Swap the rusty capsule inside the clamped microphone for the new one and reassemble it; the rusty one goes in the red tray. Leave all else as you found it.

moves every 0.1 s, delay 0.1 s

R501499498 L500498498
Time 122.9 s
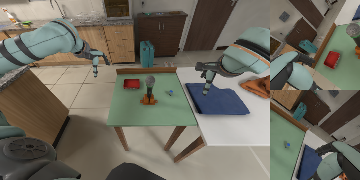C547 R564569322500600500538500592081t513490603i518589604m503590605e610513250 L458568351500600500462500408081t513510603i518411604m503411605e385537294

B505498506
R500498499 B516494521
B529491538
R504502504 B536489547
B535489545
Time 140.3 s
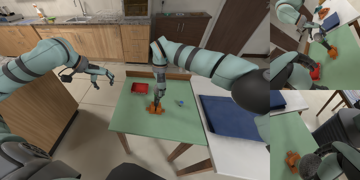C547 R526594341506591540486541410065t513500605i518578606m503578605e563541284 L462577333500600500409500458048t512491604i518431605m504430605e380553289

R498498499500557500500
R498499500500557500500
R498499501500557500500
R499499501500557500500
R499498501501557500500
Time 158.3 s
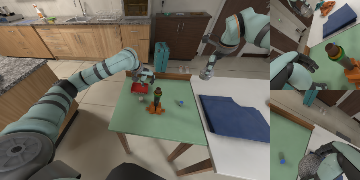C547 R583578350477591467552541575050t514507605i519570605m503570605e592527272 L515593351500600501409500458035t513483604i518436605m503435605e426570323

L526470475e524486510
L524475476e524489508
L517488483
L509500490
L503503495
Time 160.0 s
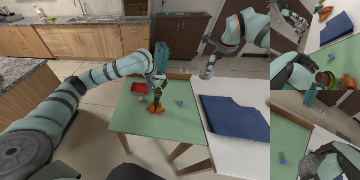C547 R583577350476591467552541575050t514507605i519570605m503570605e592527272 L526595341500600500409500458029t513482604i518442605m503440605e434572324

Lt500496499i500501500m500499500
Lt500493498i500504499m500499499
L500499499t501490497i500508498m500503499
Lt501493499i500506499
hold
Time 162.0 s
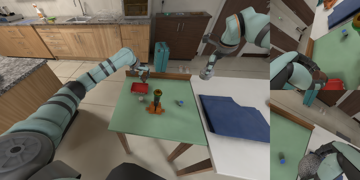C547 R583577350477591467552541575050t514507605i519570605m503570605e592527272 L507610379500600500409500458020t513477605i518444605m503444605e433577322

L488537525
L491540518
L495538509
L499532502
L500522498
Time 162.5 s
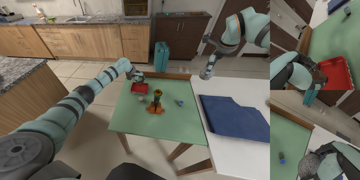C547 R583577349477591467552541575050t514507605i519570605m503570605e592527272 L502631390500600500409500458020t513477604i518444605m503444605e441584320

L501513497
L500505498t500493499i499506499m500501500
hold
hold
hold
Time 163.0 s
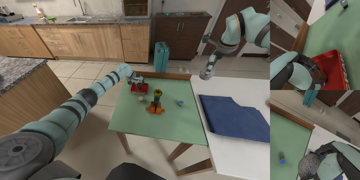C547 R583577350476591467552541575050t514507605i519570605m503570605e592527272 L502636390500600500409500458021t513477605i518444606m503444605e442585320

L500499499500499500500t501494499i500505499
L500498499t500498500i500501500m500501500
Lt500501500i500499500m500499500
Lt500501500i500499500m500498500
L500497498t500502500i500498500m500497500
L500495498t500502500i500497500m500497500
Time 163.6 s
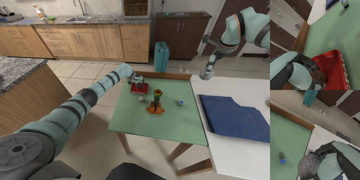C547 R583577350476591467552541575050t514507605i519570605m503570605e592527272 L502636390500600500410500457025t512479605i518443606m503442605e442585320

L500487498t500505500i500493500m500494500
L502476497t500507500i500493500m500494500
L511468494500498500500i500495499
Rt501525496i498483498m501492499 L522465491500496500500
L536473486500493500500t500501500
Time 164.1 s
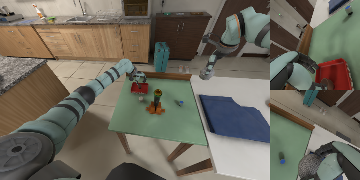C547 R583577350477591467552541575050t514507605i518570605m503570605e593527272 L507624388500600500411500455038t512486605i518436605m503435605e440581321

L547482482500491500500
L551487479500490500500
L551489478500490500500
L550491476500490499500
L548494473500489499500
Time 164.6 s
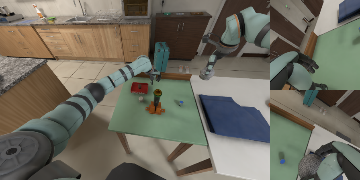C547 R583577350476591467552541575050t514507605i518570605m504570606e592527272 L534618377500600500421500439039t512486605i518435605m503435605e455579322

L545499469500489500500
L543504466500490500500
L542506465500490500500
L541507464500490499500
L539508464500490499500
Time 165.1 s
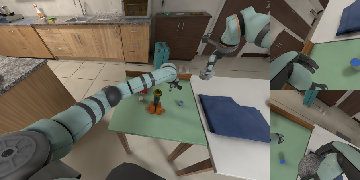C547 R583577350476591467552541575050t514507605i518570605m504570606e592527272 L558620360500600500435500424039t512486605i518435605m503435605e473581317

L535508467500491500500
L523510478500494500500
L511513488501497500500
L503508495
hold
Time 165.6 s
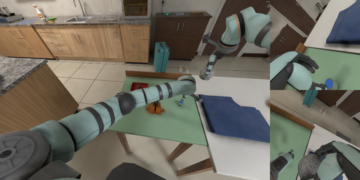C547 R583577350476591467552541575050t514507605i518570605m504570606e592527272 L570626350499600501442500418039t512486605i518435605m503435605e484583310

hold
hold
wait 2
L498498499
L497498500
hold
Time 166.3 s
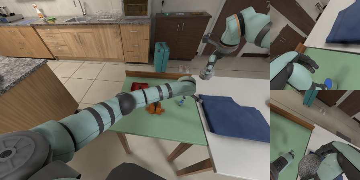C547 R583577350476591467552541575050t514507605i518570605m504570606e592527272 L570626350500600501442500418039t512486605i518435605m503435605e484583310

hold
hold
L497504497
L496510495
L496516495
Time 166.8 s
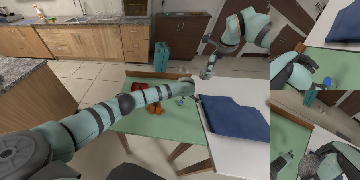C547 R583577350476591467552541575050t514507605i518570605m504570606e592527272 L569629349499600501442500418039t512486605i518435605m503435605e483584310

L497519496t501496499i500502500m500503500
L498517498t501490499i500508500m500508500e502502497
L499511499t500488500i500511500m500512500
L499505499t500495500i500506500m500505500
Rt500524496 L499501498t500496499
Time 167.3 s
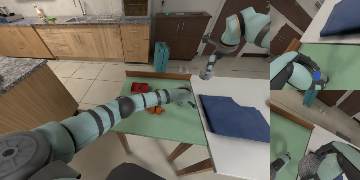C547 R583577350476591467552541575050t514507605i518570605m504570606e592527272 L568637349500600501442500418022t513478605i518443605m503444606e483587308

Lt501493498i499503499m501500499
L499499499t501490497i499505498m501502498
Lt501492498
Lt501491498i500507499m500504499
L499497499
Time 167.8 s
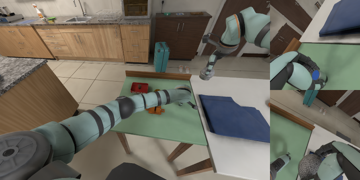C547 R583577350476591467552541575050t513507605i518570605m504570606e592527272 L568638349500600501442500418021t513476604i518443605m504443604e483587308

L498488499
L497478499
L493466498
L486457496
L477455495
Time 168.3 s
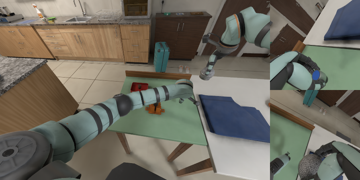C547 R583577350476591467552541575050t513507605i518570605m504570606e592527272 L565624348500600501442501418020t513476604i518444605m503444605e479585312

L470457494499500500500e474495515
L466457493
L465457493
L466458493
L466458493
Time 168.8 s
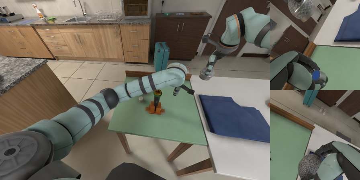C547 R583577350476591467552541575050t513507605i518570605m504570606e592527272 L548601345500600501442501418020t513476604i518444605m503444605e464583319

L465458493
L464461493
L462475492
L461491492
L472505494
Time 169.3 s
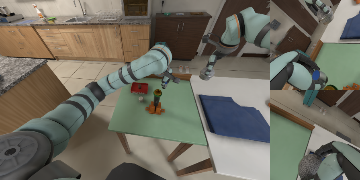C547 R583578350476591467552541575050t513507605i518570605m504570606e592527272 L529587341500600501442501418020t513476604i518444605m503444605e449578323

Rt502525496m500491498 L487513497
L496509499
L500502499
hold
hold
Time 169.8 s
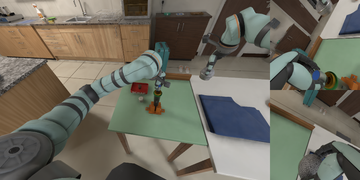C547 R583578350476591467552541575050t513507605i517570605m503570605e592527272 L525591341500600500442500418020t513476604i518444605m503444605e446581322

L500501498
L501505498
L501506499
L501506499
L500507499
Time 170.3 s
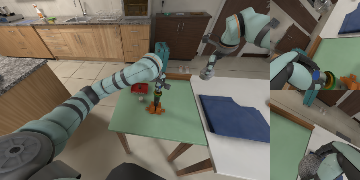C547 R583577350476591467552541575050t513507605i517570605m503570605e592527272 L526594341500600500442500418020t513476604i518444605m503444605e446583321

L499508499
hold
L500500498
hold
hold
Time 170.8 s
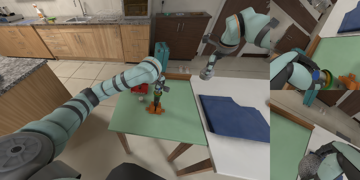C547 R583577350476591467552541575050t513507605i517570605m503570605e592527272 L526596341500600500442500418020t513476604i518444605m503444605e445585320

L500499499500499500500t501493499i500505499m500502500
Lt500498500i500502500m500501500
Lt500501500i500499500m500499500
L500498499i500498500m500498500
L500498499500501500500t500502500i500498500m500498500
L499496499t500502500i500497500m500497500
L499488499t500506500i500494500m500494500
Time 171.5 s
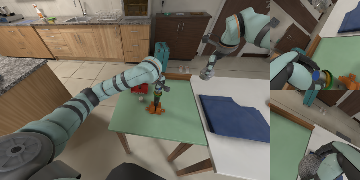C547 R583578350476591467552541575050t513507605i517570605m503570605e592527272 L526596341500600500442500418025t513479604i518442606m503442605e445584320

L498480500t500511500i500490500m500489500
L490480508t500510500i499491500
L481485517t500507500e487495502
L474503523e480508495
L472521526t500502500e476519489
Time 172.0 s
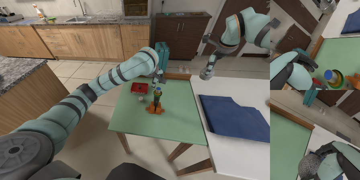C547 R583577350476591467552541575050t513507605i517570605m503570605e592527272 L520589346500600500442500418046t512490604i518431606m503431605e440581322

L476535521
L482543516
L485545513
L486545512
L487543511
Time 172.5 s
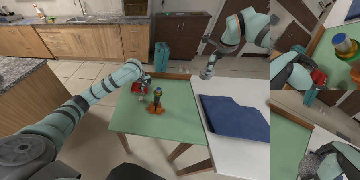C547 R583577350476591467552541575050t513507605i517570605m503570605e592527272 L509611357500600500442500418048t512491604i517431606m503431605e430594312

L489540510
L493531506
L497520502
L499509499
hold
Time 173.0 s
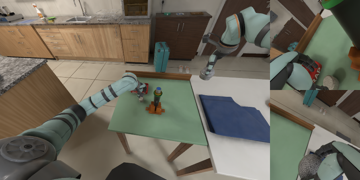C547 R583577350477591467552541575050t513507605i517570605m503570605e592527272 L505628361500600500442500418048t512491604i517431606m503431605e427599307

hold
L500498499
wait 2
L501498499
hold
L501498499
hold
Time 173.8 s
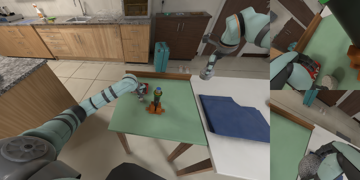C547 R583577350476591467552541575050t513507605i517570605m503570605e592527272 L505629361500600500442500418048t512491604i517431606m503431605e427599307

hold
hold
L499505498
L497512498
L497517499
L499520499t500497500i500502500m500503500
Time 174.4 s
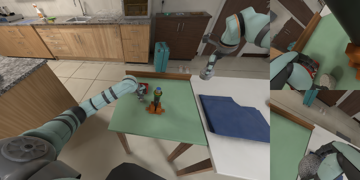C547 R583577350476591467552541575050t513507605i517570605m503570605e592527272 L504633361500600500442500418048t512491604i517431606m503431605e427601306

L500517499t500491500i500508500m500508500
L500512498t500488500i500511500m500512500
L500506498t500497500i500502500m500501500
L500502499t501493499i500504499m500502500
Lt501489498i500506498m500502499
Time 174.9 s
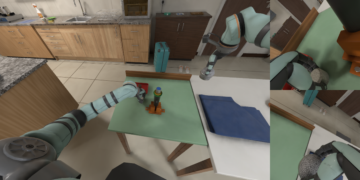C547 R583577350476591467552541575050t513507605i517570605m503570605e592527272 L504640361500600500442500418033t512483605i517438606m503438605e427603304

Lm500505499
Li500507499
Lt500490498m500504499
L500496499
L500488499
